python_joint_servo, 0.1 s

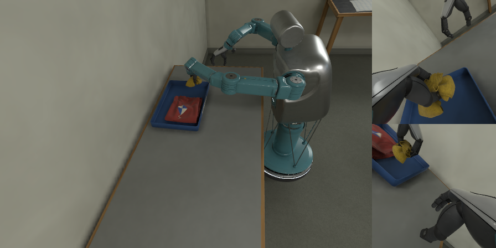R joints 106 59 -82 125 61 -81 67, 540 -225 97, 0 1 -100, 100 1 0, 61, tips 15 9 124, 21 85 125, 4 84 125. L joints 110 8 -93 46 116 -60 -35, 680 0 94, -1 -1 -100, -38 93 0, 3, tips 17 -39 123, 25 -57 126, 5 -56 125. Torso joints 160. Base. Camera 351 1184 962, 24 -65 -72, -97 -23 -12
right.servo_j([1.843, 1.023, -1.435, 2.177, 1.057, -1.410, 1.169])
right.gripper.move(0.061)
right.move_thumb(0.015, 0.009, 0.124)
right.move_index(0.021, 0.085, 0.125)
right.move_middle(0.004, 0.084, 0.125)
left.servo_j([1.927, 0.135, -1.623, 0.801, 2.019, -1.046, -0.612])
left.gripper.move(0.003)
left.move_thumb(0.017, -0.039, 0.123)
left.move_index(0.025, -0.057, 0.126)
left.move_middle(0.005, -0.056, 0.125)
torso.move(0.160)
base.move(0.000, 0.000, 0.000)

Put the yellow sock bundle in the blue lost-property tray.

left.servo_j([1.887, 0.060, -1.584, 0.641, 2.042, -1.108, -0.782])
left.gripper.move(0.000)
left.move_thumb(0.020, -0.070, 0.107)
left.move_index(0.019, -0.034, 0.115)
left.move_middle(0.005, -0.045, 0.119)
